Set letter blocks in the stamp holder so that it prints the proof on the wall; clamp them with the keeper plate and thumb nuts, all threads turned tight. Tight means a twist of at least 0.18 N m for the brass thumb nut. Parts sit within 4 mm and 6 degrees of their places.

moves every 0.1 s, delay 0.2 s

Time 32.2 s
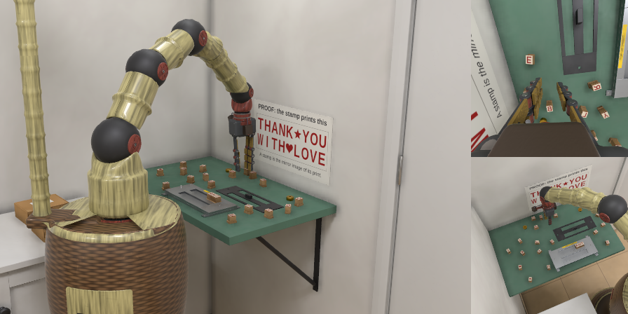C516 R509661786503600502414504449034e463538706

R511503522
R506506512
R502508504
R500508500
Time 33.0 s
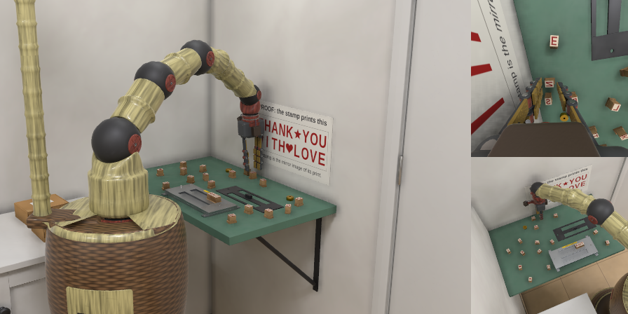C516 R519666802506600504413507451034e468554715

hold
R500505498
R500511498500501500500
R500513499
R500508500
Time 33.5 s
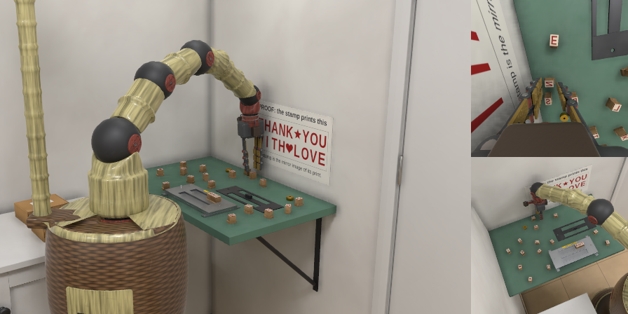C516 R518667802506600504413507451034e468554715

hold
hold
hold
hold
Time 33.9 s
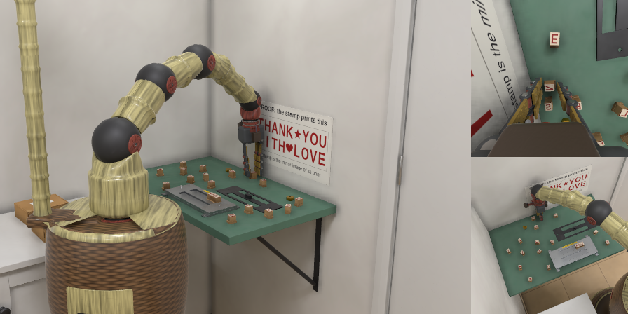C516 R519672802505600504413507452034e469557716

R499498499500500500476
hold
R499498499
hold
